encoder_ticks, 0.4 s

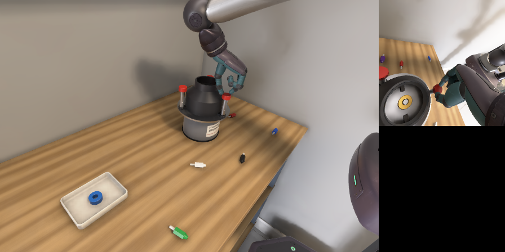R joints 7 44 22 74 -29 100 161, 523 -22 204, 0 -1 -100, -80 -59 1, 8, tips 16 28 123, 17 60 122, 6 44 74, -10 40 66, -21 39 59. Torso joints 710. Base. Camera 311 544 483, 42 -70 -58, -82 -56 8
2129,2548,2297,2890,1717,3191,3885,8,16,28,123,17,60,122,6,44,74,-10,40,66,-21,39,59,710,0,0,2048

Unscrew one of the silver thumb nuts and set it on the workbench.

2124,2555,2287,2895,1721,3178,3884,25,15,22,124,14,81,126,6,44,74,-10,40,66,-21,39,59,709,0,0,2048
